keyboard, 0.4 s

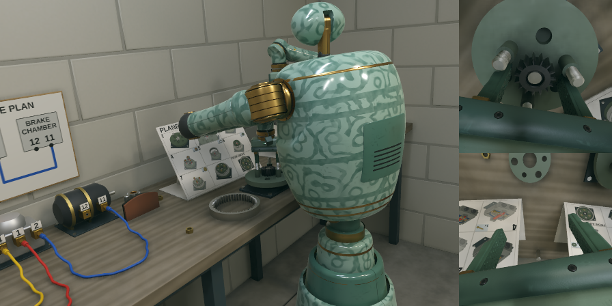R 202 262 1665, 0 100 0, -44 0 -90, 90. L 108 482 1398, 0 100 1, -98 0 19, 66. Base. Camera 557, -2 28 96, 100 9 0

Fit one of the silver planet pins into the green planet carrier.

R> d63 f38 w40 q2 x47 L> a3 r39 s1 e1
